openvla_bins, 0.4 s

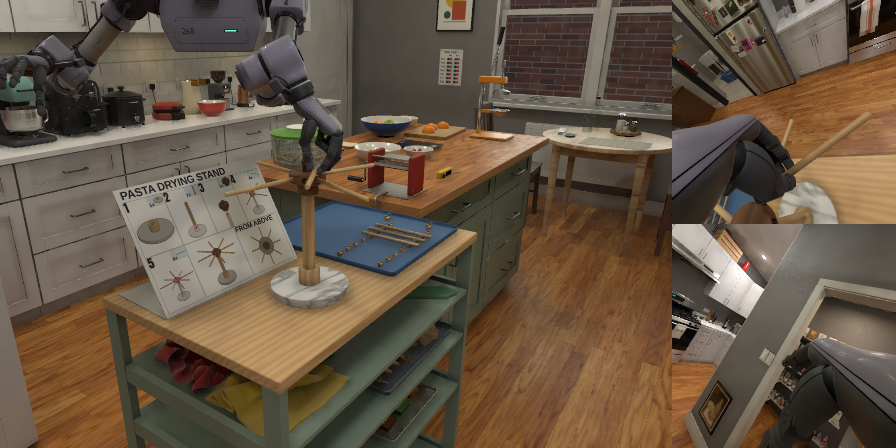R -700 -284 1199, 9 94 -32, -9 -31 -95, 96, tips 15 -12 123, 26 105 124, 5 106 125, -16 106 122, -40 102 103. L -40 -116 1083, -19 93 30, -98 -21 4, 4, tips 15 -37 124, 21 -56 126, 5 -56 125, -12 -43 56, -28 -39 51. Base. Camera 592, 0 -94 -34

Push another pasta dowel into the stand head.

128 128 128 128 128 128 255 128 128 128 128 128 128 128 128 128 128 128 128 128 128 128 108 154 135 137 132 134 0 128 128 128 128 128 128 128 128 128 128 128 128 128 128 128 128 128 128
